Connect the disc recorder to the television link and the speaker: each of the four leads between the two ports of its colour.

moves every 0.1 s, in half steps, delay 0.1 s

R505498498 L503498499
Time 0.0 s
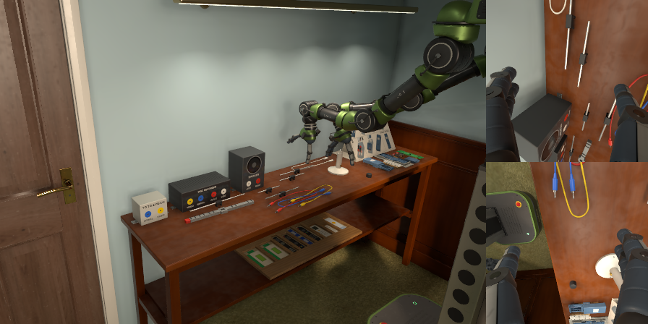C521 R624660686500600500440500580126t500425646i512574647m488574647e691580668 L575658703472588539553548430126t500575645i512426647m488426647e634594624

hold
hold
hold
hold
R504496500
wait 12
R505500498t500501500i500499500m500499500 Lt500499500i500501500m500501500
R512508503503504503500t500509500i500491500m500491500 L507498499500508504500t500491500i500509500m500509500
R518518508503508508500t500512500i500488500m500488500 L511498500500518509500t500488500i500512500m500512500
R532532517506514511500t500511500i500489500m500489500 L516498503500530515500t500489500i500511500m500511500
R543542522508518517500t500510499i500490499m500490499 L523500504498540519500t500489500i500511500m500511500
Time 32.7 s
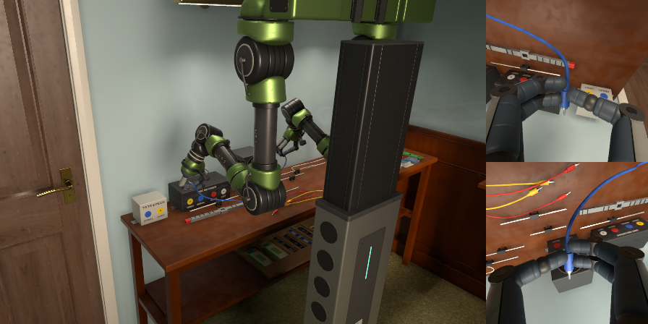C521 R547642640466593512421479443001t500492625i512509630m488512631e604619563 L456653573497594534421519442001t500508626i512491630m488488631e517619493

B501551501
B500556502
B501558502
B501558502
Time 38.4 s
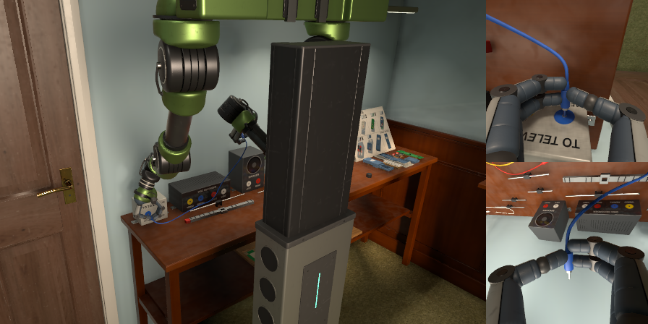C521 R504612606494580560418530452001t500492625i512509630m488512631e559619534 L412693584515599502418514444001t500508626i512491630m488489631e449600520

hold
hold
L505500494500500500500
hold
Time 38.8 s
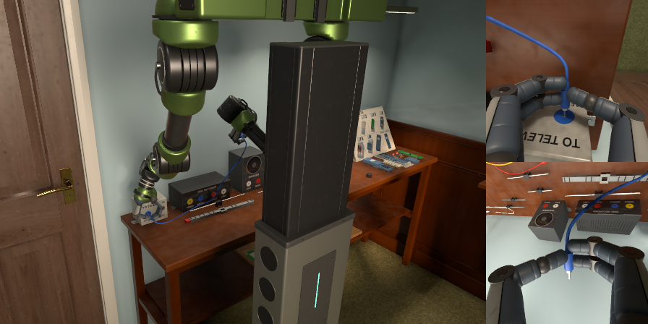C521 R503612607494580560418530452001t500492625i512509630m488512631e559619534 L413693583516599500418514444001t500508626i512491630m488488631e449600520

hold
hold
hold
hold
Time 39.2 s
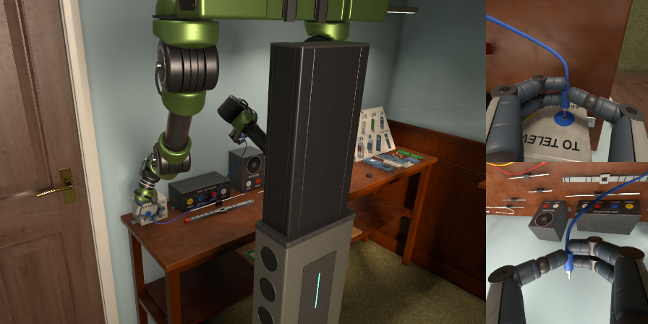C521 R503612606494580560418530452001t500492625i512509630m488512631e559619534 L413694583516599500418514444001t500508626i512491630m488488631e449600520

hold
L502498496
L505498494
L506496492500496500500
L507494494500494500500
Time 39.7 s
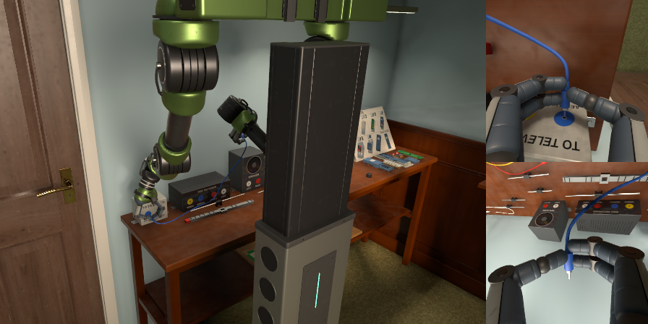C521 R503612606494580560418530452001t500492625i512509630m488512631e559619534 L413693583516599501418514444001t500508626i512491630m488488631e449601519

L503494497
L499496502
L496498505
L494498508
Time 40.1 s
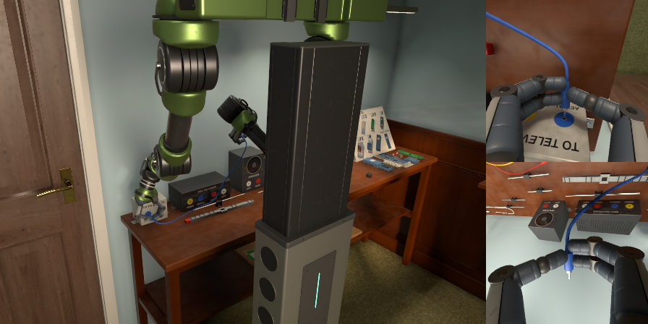C521 R503612606494580560418530452001t500492625i512509630m488512631e559619534 L414693582516599501420514442001t500508626i512491630m488488631e450601518

L494496508504498502500
L492496507505498502500
hold
L497496503
